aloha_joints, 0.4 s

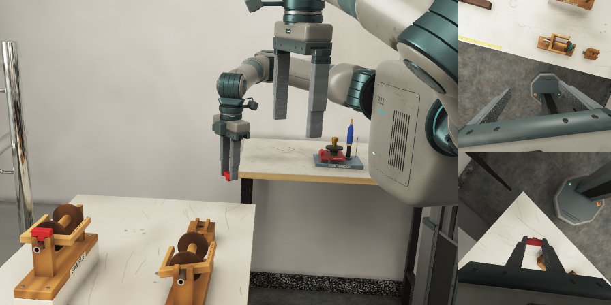R joints 100 70 -101 133 -89 86 41, 434 -348 1000, 0 0 -100, -37 93 0, 39. L joints 121 44 -81 120 -54 104 -91, 425 199 1279, 0 0 -100, 13 -99 0, 128. Torso joints 745. Base. Camera 697 1009 1461, -18 -94 -28, -98 18 3
[2.119, 0.770, -1.406, 2.087, -0.945, 1.820, -1.584, 1.00, 1.738, 1.214, -1.770, 2.319, -1.562, 1.504, 0.722, 0.30, 0.745, 0.000, 0.000, 0.000]

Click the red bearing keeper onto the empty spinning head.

[2.118, 0.772, -1.406, 2.091, -0.945, 1.818, -1.582, 1.00, 1.735, 0.896, -1.737, 2.237, -1.517, 1.473, 0.736, 0.22, 0.745, 0.000, 0.000, 0.000]
